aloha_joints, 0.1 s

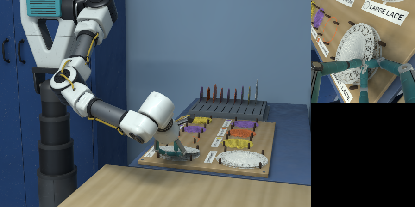R joints -50 -3 100 68 -85 103 -113, -199 -548 820, 75 0 -67, -67 0 -75, 3, tips 0 -9 199, 5 5 200, -5 5 200. Torso joints 386. Base. Camera -1578 -878 1300, 94 27 -22, 28 -96 0
[-0.875, -0.053, 1.751, 1.192, -1.482, 1.800, -1.976, 0.02, 0.000, -0.009, 0.199, 0.005, 0.005, 0.200, -0.005, 0.005, 0.200, 0.386, 0.000, 0.000, 0.000]

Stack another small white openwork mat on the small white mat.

[-0.873, -0.055, 1.747, 1.194, -1.488, 1.791, -1.978, 0.03, 0.000, -0.011, 0.199, 0.007, 0.004, 0.199, -0.007, 0.005, 0.198, 0.386, 0.000, 0.000, 0.000]
